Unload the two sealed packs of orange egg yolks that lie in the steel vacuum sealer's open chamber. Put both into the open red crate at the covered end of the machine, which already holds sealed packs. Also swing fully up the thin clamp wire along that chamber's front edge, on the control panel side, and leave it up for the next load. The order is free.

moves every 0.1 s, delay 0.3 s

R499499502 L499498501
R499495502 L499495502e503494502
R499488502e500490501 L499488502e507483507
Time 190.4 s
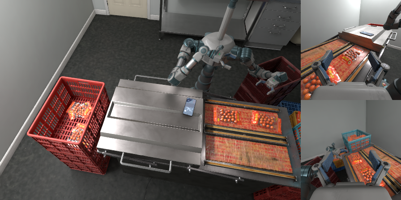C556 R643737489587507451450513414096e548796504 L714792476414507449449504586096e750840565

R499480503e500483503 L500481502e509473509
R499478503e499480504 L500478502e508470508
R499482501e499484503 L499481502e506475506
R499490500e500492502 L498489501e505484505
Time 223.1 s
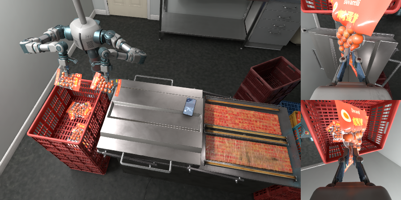C556 R339778499494594466484466407010e266743539 L417778486495594467516534593006e477769539

hold
R499498502
hold
hold
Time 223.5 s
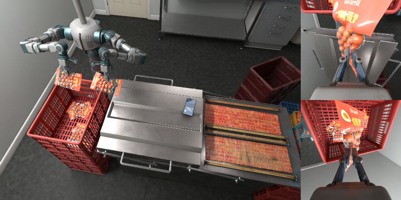C556 R339778499494594467484466407007e266743539 L417778486495594467516534593006e477769539

hold
hold
hold
hold
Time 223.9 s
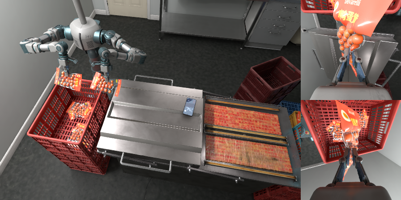C556 R339778499494594467484466407007e266743539 L417778486495594466516534593006e477769539

hold
hold
hold
hold
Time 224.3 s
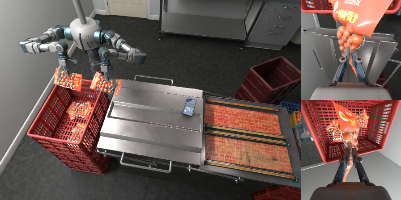C556 R339778499494594467484466407007e266743539 L417778486495594466516534593006e477769539

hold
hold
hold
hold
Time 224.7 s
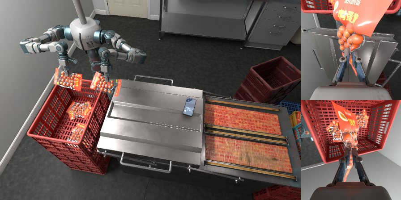C556 R339778499494594467484466407007e266743539 L417778486495594466516534593006e477769539

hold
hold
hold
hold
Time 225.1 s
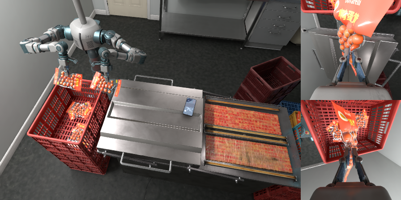C556 R339778499494594467484466407007e266743539 L417778486495594466516534593006e477769539

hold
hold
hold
R499500489499500500500
